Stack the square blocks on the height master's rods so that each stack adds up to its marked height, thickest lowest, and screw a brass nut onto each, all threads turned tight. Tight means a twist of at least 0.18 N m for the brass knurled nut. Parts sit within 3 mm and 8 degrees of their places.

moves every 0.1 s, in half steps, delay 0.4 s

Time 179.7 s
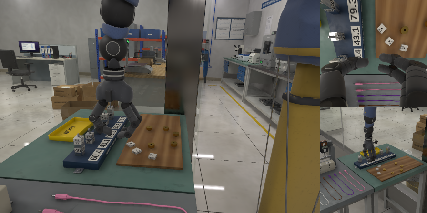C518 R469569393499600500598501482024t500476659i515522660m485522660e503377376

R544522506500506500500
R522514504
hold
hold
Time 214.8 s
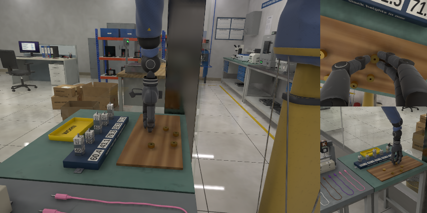C518 R490583448500600500488500599016t500480676i515519678m485519678e494408383

Rt500509497
hold
Ri500493498m500494498
hold
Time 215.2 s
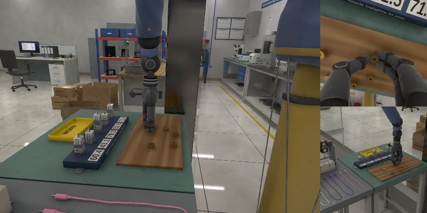C518 R490583448500600500488500599014t500481676i515518678m485517678e494408383

hold
R500486500
R498472502500496500500
R482458502500484500500
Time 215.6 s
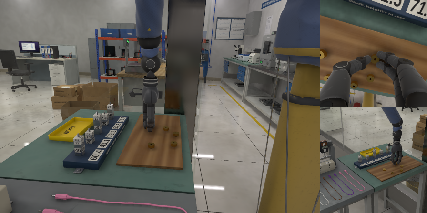C518 R490583448500600500488500599013t500482676i515518678m485517678e494408383

R462448501500468500500
R436444501500450500500
R415446503500434500500i500493497
R399450504500422500500t500509497i500492497m500493498
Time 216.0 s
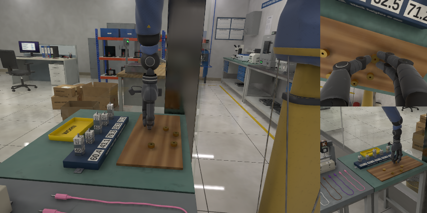C518 R489580448500600500486500599013t500482676i515518678m485517678e494406382

R393454503500416500500t500510496i500491496m500492497
R395460503500418500500t500511496i500491497m500491497
R403468504500424502500i500490497
R417478503500434502500i500491497
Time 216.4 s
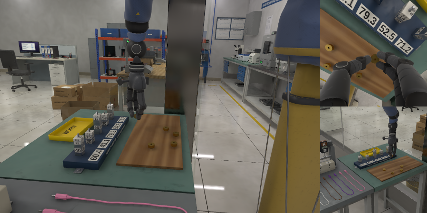C518 R473569448500600500447500585013t500482676i515517678m485517678e496401378

R436486503500448502500
R458496502500466502500
R478502502500480502500
R492502501
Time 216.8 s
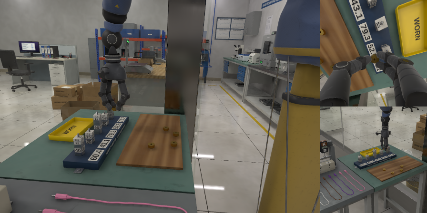C518 R451561449501600500409501541012t500482676i515517678m485517677e496403377

hold
hold
hold
R502500498
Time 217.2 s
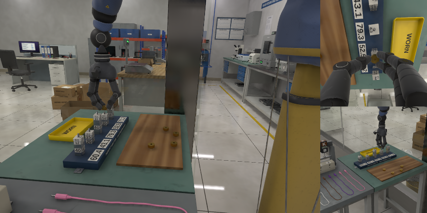C518 R442561449501600500402501518012t500482676i515517678m485517677e495407378

R502504498
hold
hold
hold
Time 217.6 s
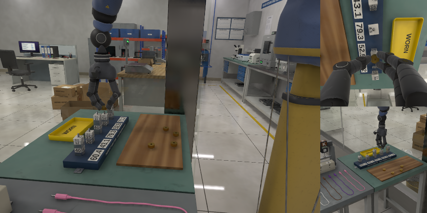C518 R442561449500600500402500519012t500482676i515517678m485517677e495407379

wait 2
R502500500
R502504500
R504504500
R504504500
R502504500
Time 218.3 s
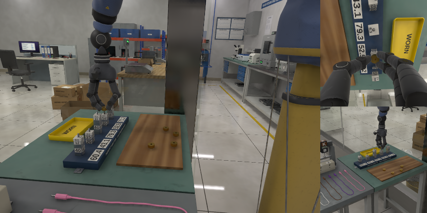C518 R442562449500600500402500519012t500482676i515517678m485517677e495407379

R502504500
hold
Rt500508497i500493497m500495498
R502498500
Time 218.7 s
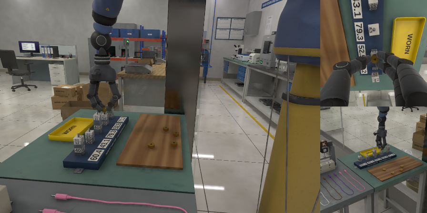C518 R443564449500600500402500519012t500482676i515517678m485517677e495408379

hold
Ri500493498m500494498
R502498500
R502500500
R504502500
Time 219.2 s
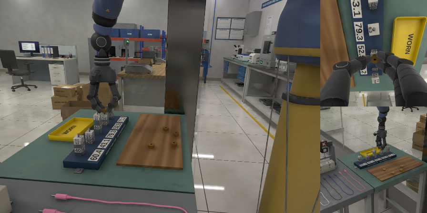C518 R442565449500600500402500519012t500482676i515517678m485517677e494408380

R504502500500504500500
R502500500500526500500
R502498498498554500500t500509497i500492497m500493498
R500498498498578500500t500510496m500492497
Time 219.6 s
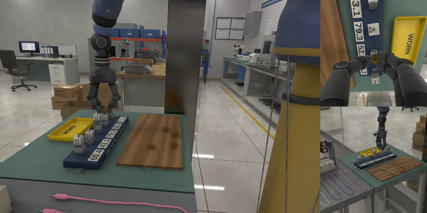C518 R442565449500600500402500519012t500482676i515517678m485517677e494408380

R500498498500590500500t500511496i500491497m500491497
R500498498500594500500t500512495i500490496m500490496
R500498498500596500500m500490497
R500498500500598500500
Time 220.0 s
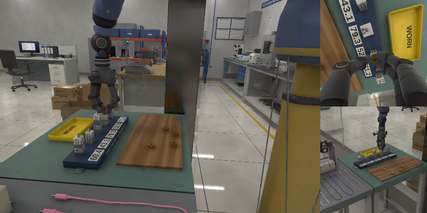C518 R442566449500600500411500545012t500483676i515517678m485517678e494408381

R500498500500598500500
R500498500500596500500
R500498500500596500500
R500498500500596500500
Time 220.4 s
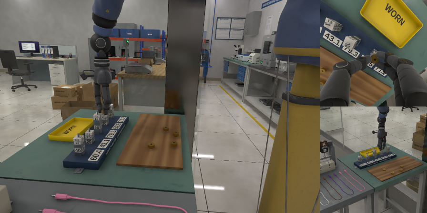C518 R442566449500600500461500592012t500483676i515516677m485517677e494407382

R500498500500598500500
R500498500500598500500
R500498502500596500500
R502498502500596500500
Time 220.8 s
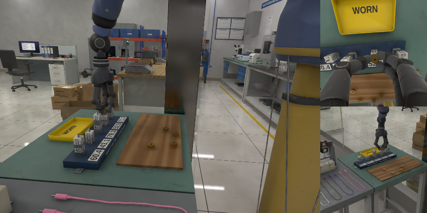C518 R441566449500600500532500595011t500483676i515516677m485517678e494405384

R502498502500596500500
R502498502500596500500
R502498502500596500500
R504498502500600502500
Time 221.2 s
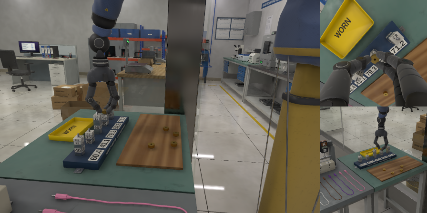C518 R441566449500600500587500549011t500483676i515516677m485517678e494403386

R504498502500602502500
R504498500498600500500
R504498500498600500500
R504498500500602500500
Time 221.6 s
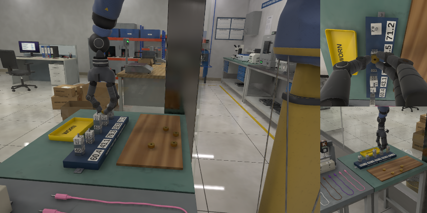C518 R441566450500600500595500470011t500482676i515516677m485517678e494401389

R506496501500602498500
R506496501500600498500
R504498500500600500500e496506518
R506496501500602500500
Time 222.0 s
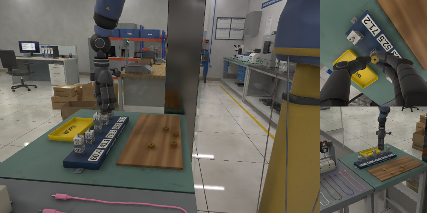C518 R441566450500600499557500418011t500482676i515516677m485516678e494399392

R506496501500602500500i500492497
R504496500500598500500
R504496500500588500500
R504496500500572500500
